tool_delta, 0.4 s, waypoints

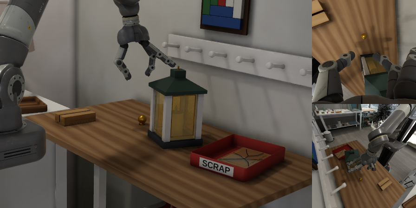R -51 352 1808, 16 98 6, 94 -17 29, 52, tips 0 -38 176, 30 125 157, 0 36 178, -30 125 157. Camera 561, 1 25 97, 100 -4 0

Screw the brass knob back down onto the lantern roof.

R519506563511502451501t500500500i500499500m500500500r500499500
